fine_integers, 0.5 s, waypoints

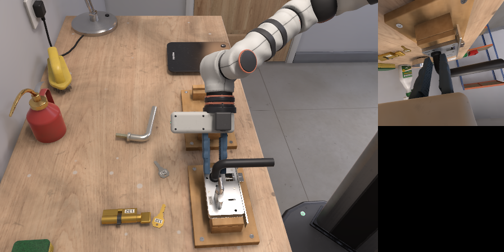R 440 -354 81, 52 49 -70, -70 71 -2, 22. Camera 788 -169 616, -54 -42 -73, -65 76 4
44031,-35448,8071,-9035,21897,3560,2156

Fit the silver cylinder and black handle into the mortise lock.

43710,-35574,8250,-9006,21885,3550,3293
